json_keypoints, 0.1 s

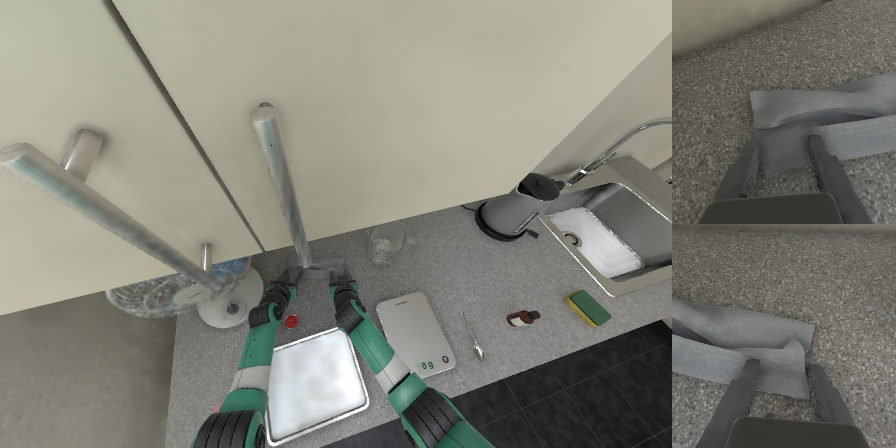R 522 -102 16, 70 -8 -71, -12 -99 0, 40. L 564 48 16, 65 -28 -71, -39 -92 0, 40. Base. Camera 267 -19 760, 51 -15 -85, -27 -96 0
{"right": {"points": [437.8, -91.9, 101.3, 525.4, -72.2, 16.2, 517.9, -132.0, 15.9]}, "left": {"points": [485.9, 82.0, 101.2, 551.8, 20.6, 16.3, 575.6, 76.0, 16.1]}, "base": [0.0, 0.0, 0.000]}

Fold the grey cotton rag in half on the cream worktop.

{"right": {"points": [434.4, -94.0, 120.7, 518.2, -74.9, 31.9, 510.5, -134.5, 32.0]}, "left": {"points": [483.0, 84.4, 120.0, 545.3, 24.7, 31.2, 569.1, 80.2, 31.1]}, "base": [-0.2, -0.1, 0.000]}
